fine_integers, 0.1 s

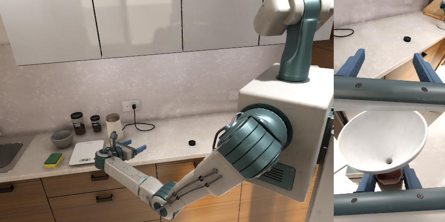R 287 -628 1008, 0 87 -50, 100 0 1, 41. L 696 -14 1063, 4 -98 -20, -100 -5 0, 85. Camera -77 692 1730, 57 -70 -43, -79 -61 -5
28661,-62766,100757,-15809,-15866,-9210,4142,69604,-1395,106296,13973,-13329,11333,8544

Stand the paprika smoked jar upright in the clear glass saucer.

28119,-63317,100183,-15799,-15863,-9170,3152,69602,-1389,106294,13970,-13326,11337,8544
